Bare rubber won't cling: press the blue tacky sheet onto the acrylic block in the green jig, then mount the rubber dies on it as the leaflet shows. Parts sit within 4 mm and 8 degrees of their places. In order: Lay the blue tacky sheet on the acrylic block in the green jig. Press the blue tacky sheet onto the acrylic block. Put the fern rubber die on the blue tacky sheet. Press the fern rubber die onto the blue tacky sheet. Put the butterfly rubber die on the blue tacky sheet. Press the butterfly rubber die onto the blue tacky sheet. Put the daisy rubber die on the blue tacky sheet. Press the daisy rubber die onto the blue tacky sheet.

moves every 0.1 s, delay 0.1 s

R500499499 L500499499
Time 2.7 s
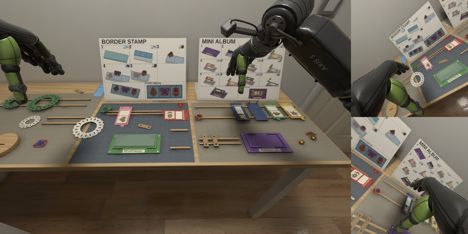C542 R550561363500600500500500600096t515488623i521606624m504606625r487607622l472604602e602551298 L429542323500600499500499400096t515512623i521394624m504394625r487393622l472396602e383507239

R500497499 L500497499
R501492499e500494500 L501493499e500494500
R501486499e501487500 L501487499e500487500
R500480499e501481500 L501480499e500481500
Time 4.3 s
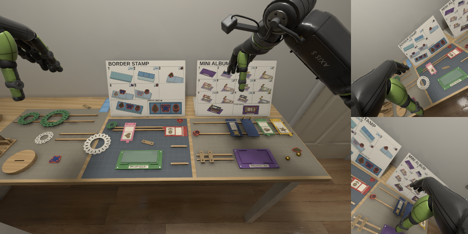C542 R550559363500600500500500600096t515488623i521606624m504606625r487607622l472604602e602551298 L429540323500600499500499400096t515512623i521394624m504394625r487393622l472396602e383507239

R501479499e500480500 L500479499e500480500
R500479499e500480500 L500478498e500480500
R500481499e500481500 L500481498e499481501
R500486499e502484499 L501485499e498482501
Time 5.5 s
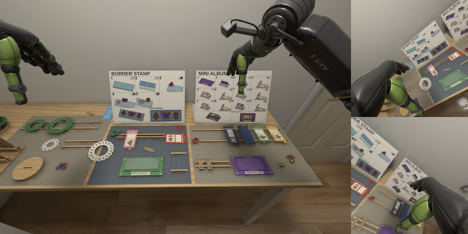C542 R550561363500600500500500600096t515488623i521606624m504606625r487607622l472604602e602551298 L429541323500600499500499400096t515512623i521394624m504394625r487393622l472396602e382507239

B515519485
B523528478
B530536472
B536543467
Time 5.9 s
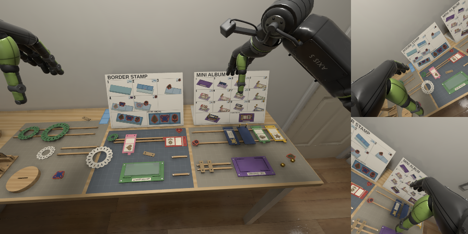C542 R549561363499600500500500600096t515488623i521606624m504606625r487607622l472604602e602551299 L428541323499600500500500400096t515512623i521394624m504394625r487393622l472396602e383507237

B540547462
B542549460
B542549460
B541548461
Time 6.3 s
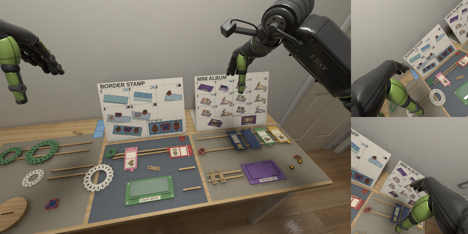C542 R550561363500600500500500600096t515488623i521606624m504606625r487607622l472604602e603551298 L429542323500600499500499400096t515512623i521394624m504394625r487393622l472396602e383507239

B537544464
B532539469
B527532474
B520524481
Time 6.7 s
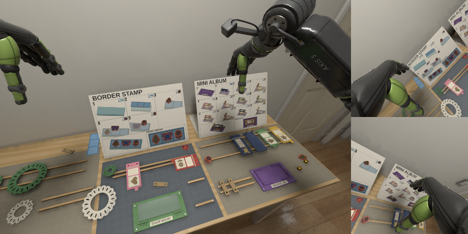C542 R550561362500600500500500600096t515488623i521606624m504606625r487607622l472604602e605551296 L429542322500600499500499400096t515512623i521394624m504394625r487393622l472396602e385507235

B511515489
hold
hold
hold
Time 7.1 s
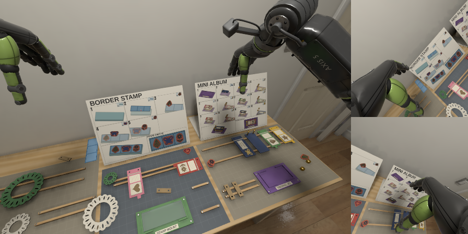C542 R550561362500600500500500600096t515488623i521606624m504606625r487607622l472604602e604551296 L430542322500600499500499400096t515512623i521394624m504394625r487393622l472396602e384506237

hold
hold
hold
hold
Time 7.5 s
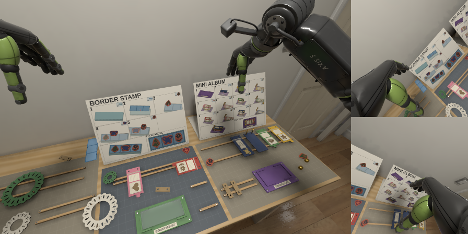C542 R549561363500600500500500600096t515488623i521606624m504606625r487607622l472604602e602551298 L429541323500600499500499400096t515512623i521394624m504394625r487393622l472396602e382507239

hold
hold
hold
hold
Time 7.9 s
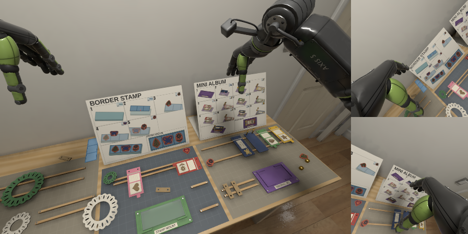C542 R550561363500600500500500600096t515488623i521606624m504606625r487607622l472604602e603551298 L429541323500600499500499400096t515512623i521394624m504394625r487393622l472396602e382507238

Li499500500m500510500r500504501
Li497500500m500534493r500524499l501512505
Li495500500m501555471r501558481l505543504
Li495500500m502550457r502560455l507563481
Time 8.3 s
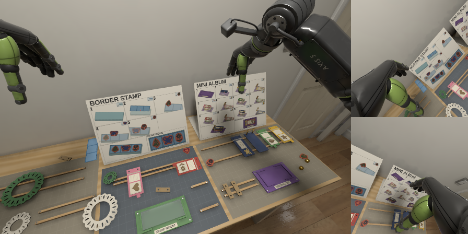C542 R550561363500600500500500600096t515488623i521606624m504606625r487607622l472604602e603551297 L429542323500600499500499400091t515512623i519394624m504416622r487408622l472402606e383507238

Lm502528461r502540450l505551457
Lr502512466l503524457
Lm500502492
Lm500501494l501499491
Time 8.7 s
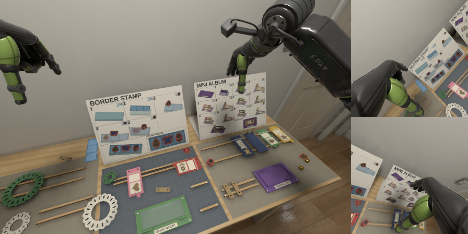C542 R550561363500600500500500600096t515488623i521606624m504606625r487607622l472604602e603551298 L429541323500600499500499400072t515512623i515395624m506456579r490460571l478462566e382507238

L500501499t500496501i500508501m500500496r500499496l500499495
L496513497500502500500t500488501i500517498l500499497
L490527494500505501500t500488501i500516497
L484543491500509502500t500488499i500514490
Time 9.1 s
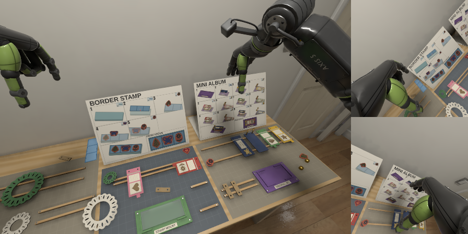C542 R550561363500600500500500600096t515488623i521606624m504606625r487607622l472604602e602551298 L428546322499600499498499400057t515505624i515408624m506456575r490459567l479461560e381508238

L480553488500512502500t500490494i500506493
L482551488500513502500t500490492i500503497
L485543490501512502500t500489499i500506499m500500499r500500498l500500499
L487539491501511503500t500502502i500500498r500500499l501500500
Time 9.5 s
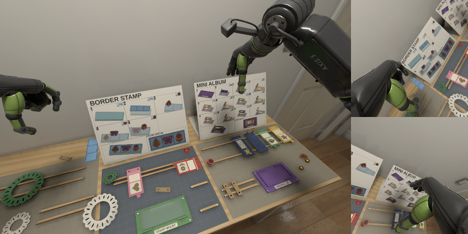C542 R550561363500600500499500600096t515488623i521606624m504606625r487607622l472604602e603551298 L420566318497600500481499402039t516491618i515417617m506456575r490459567l479461560e370530236

L489537491500512503500t500501497
L491535492500512503500t500497496i500501500e502586511
L490535492501512502500t500500496i500499500m500500501e510573501
L487537490501513503500t499497498i500503499
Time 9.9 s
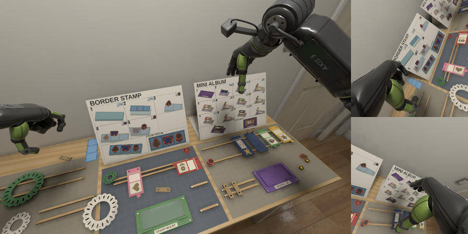C542 R550561363500600500500500600096t515488623i521606624m504606625r487607622l472604602e603551297 L415582315494600502464500407035t516488617i515419615m506456574r490459566l479461559e367566240

R501499498 L483546487501517503500t500491499i501509497m500500498r500500498l500500498
L481556486502521504500t500501497i500498500m500501500r500501500l499500500
L479562488502522504500t500503497m500500501l500500501
L478562493503523504500i499493501m500500501r500500501l500500501
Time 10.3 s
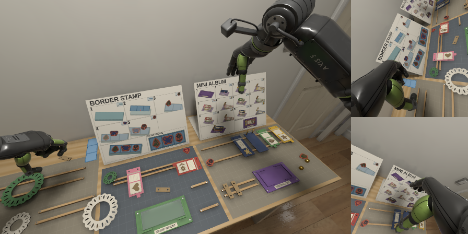C542 R550561363500600500500500600096t515488623i521606624m504606625r487607622l472604602e603551298 L408604310491599507441500419030t515485615i516422614m506457573r490460565l479461559e376594232

L477561503503523504500
L477559513503522504500
L477552527504521503500
L478544539504519502500e500504538
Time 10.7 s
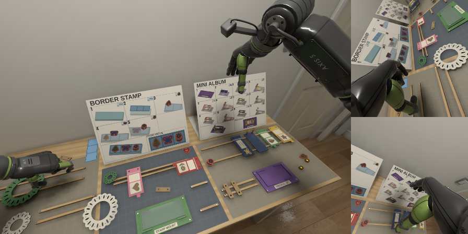C542 R550561363500600500500500600096t515488623i521606624m504606625r487607622l472604602e603551298 L396633316491599514416500446037t515489613i515417614m506456574r490460566l479461559e383604228

L481532551504517502500e503503556
L486522558503516502500e508500567
L490515562503512502500
L495513561503509501500
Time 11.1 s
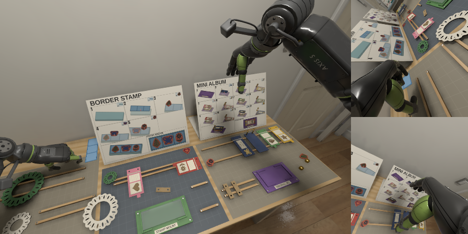C542 R550561363500600500500500600096t515488623i521606624m504606625r487607622l472604602e603551298 L390645336493598519407500464037t515489613i515417614m506456574r490460566l479461559e385605246

L503512559
L510512554
L516509543
L518505530
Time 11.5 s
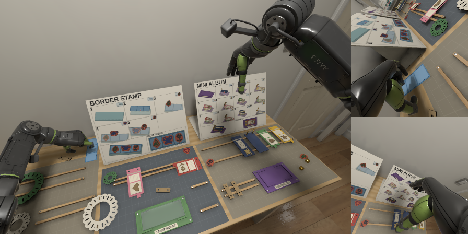C542 R550561362500600500500500600096t515488623i521606624m504606625r487607622l472604602e603551297 L391652360495598521405501470037t515489613i515417614m506456574r490460566l479461559e394600274

L513501515501500501500
L505499504
hold
hold
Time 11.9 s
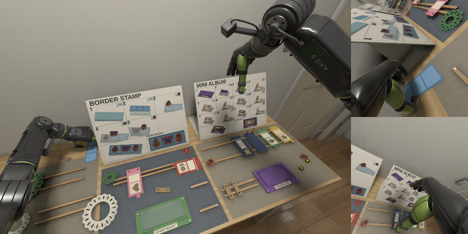C542 R550561362500600500500500600096t515488623i521606624m504606625r487607622l472604602e603551297 L395653365494598521405500470037t515489613i515417614m506456574r490460566l479461559e399597283

hold
hold
L502497499
hold
hold
